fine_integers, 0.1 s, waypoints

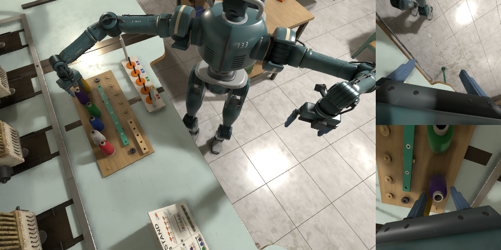R 337 -717 115, 1 -1 -100, 97 -26 1, 58. L 363 359 385, 0 0 -100, 0 100 0, 110. Base. Camera 823 36 1068, -44 -11 -89, -30 95 3
33657,-71711,11509,24876,19034,24,5782,36261,35871,38547,-1,-31413,19,11000,0,0,0

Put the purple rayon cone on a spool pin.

33543,-71753,11002,24803,19238,27,5782,36240,35864,38508,-1,-31414,20,11000,4,-9,-2
